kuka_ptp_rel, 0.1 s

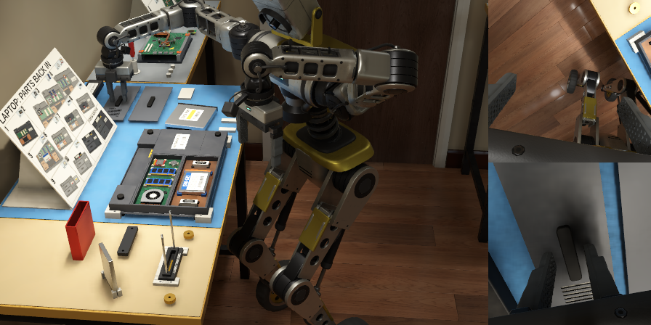R joints 81 94 -85 92 -89 86 -49, 338 -546 26, 0 0 -100, -75 67 0, 32. L joints -21 129 42 99 129 -97 33, 381 302 270, 0 0 -100, 0 -100 0, 110. Torso joints 348. Base. Camera 1093 1319 1054, -46 -70 -55, -82 57 -3

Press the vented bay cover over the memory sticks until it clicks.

; hold
